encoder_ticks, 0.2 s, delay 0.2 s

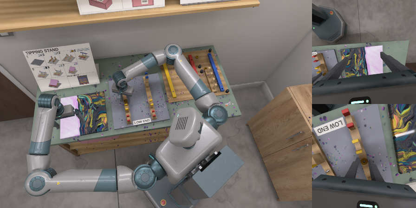R joints 101 13 -99 96 -81 82 -45, 572 26 53, 0 0 -100, 80 59 0, 38. L joints 105 58 -83 100 101 -107 19, 573 385 193, -1 0 -100, 42 91 0, 128. Torso joints 606. Base. Camera -43 283 1228, 35 -30 -89, -63 -77 1
3194,2193,919,3142,1132,2980,1542,38,3237,2703,1101,3184,3201,826,2269,128,606,0,0,2048

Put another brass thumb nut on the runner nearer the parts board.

3252,2211,949,3139,1192,3022,1522,38,3237,2703,1101,3184,3201,826,2269,128,606,0,0,2048
